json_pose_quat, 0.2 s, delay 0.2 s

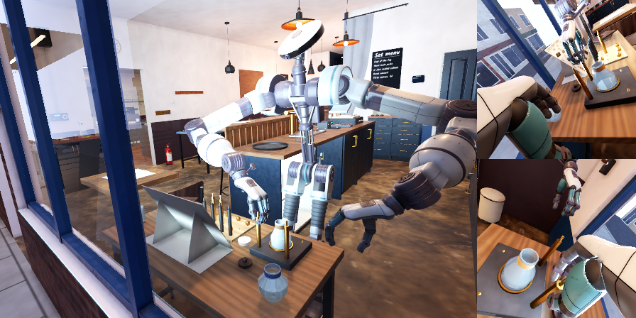R 565 84 879, 2 4 -100, 26 97 5, 21, tips 21 37 153, 34 79 155, 9 79 155. L 569 432 892, 13 -23 -96, -47 84 -26, 68, tips 21 -14 153, 34 -102 155, 9 -102 154. Base. Camera 1310 658 1338, -73 -65 -22, -65 76 -6
{"right": {"position": [0.565, 0.084, 0.879], "rotation": [0.010, 0.129, 0.991, 0.022], "gripper": 0.021, "thumb": [0.021, 0.037, 0.153], "index": [0.034, 0.079, 0.155], "middle": [0.009, 0.079, 0.155]}, "left": {"position": [0.569, 0.432, 0.892], "rotation": [0.032, -0.251, 0.959, -0.129], "gripper": 0.068, "thumb": [0.021, -0.014, 0.153], "index": [0.034, -0.102, 0.155], "middle": [0.009, -0.102, 0.154]}, "base": [0.000, 0.000, 0.000]}

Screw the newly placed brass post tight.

{"right": {"position": [0.567, 0.085, 0.880], "rotation": [0.002, -0.105, 0.994, 0.023], "thumb": [0.022, 0.037, 0.153]}}
